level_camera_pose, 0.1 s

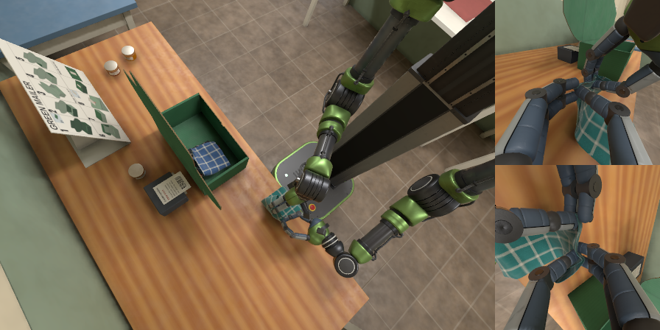R 201 828 123, -48 84 -25, -75 -54 -39, 0, tips 0 -5 147, 12 6 148, -12 6 148. L 234 820 75, -93 17 32, 33 0 95, 0, tips 0 5 143, 12 -6 145, -12 -5 145. Base. Camera 934, 11 94 32, 99 -12 0
R550707281452584475425446461000t500500500i500500500m500500500 L558705269407517532533500595000t500500500i500500500m500500500 B500500500

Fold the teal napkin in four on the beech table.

R554708283449581472428442461000t500512494i500489495m500490496 L563706271407517532533500595000t500497499i500504499m500502499
